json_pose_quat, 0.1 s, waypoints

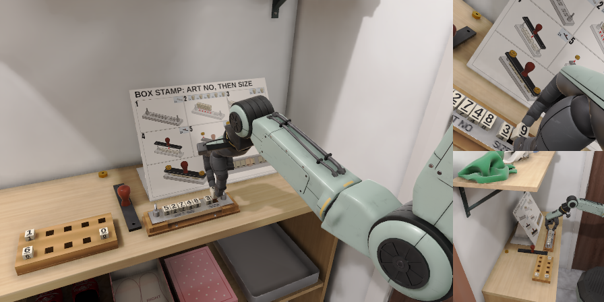R 537 267 69, 1 1 -100, 94 35 2, 8, tips 19 36 148, 21 72 150, 9 54 76, -14 52 67. Camera -139 291 508, 89 -6 -45, -6 -100 3
{"arm": {"position": [0.537, 0.267, 0.069], "rotation": [0.002, 0.571, 0.821, 0.009], "gripper": 0.008, "thumb": [0.019, 0.036, 0.148], "index": [0.021, 0.072, 0.150], "middle": [0.009, 0.054, 0.076], "ring": [-0.014, 0.052, 0.067]}}

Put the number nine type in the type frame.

{"arm": {"position": [0.536, 0.267, 0.066], "rotation": [0.004, 0.574, 0.819, 0.009], "gripper": 0.000, "thumb": [0.020, 0.048, 0.145], "index": [0.023, 0.060, 0.146], "middle": [0.008, 0.053, 0.076]}}
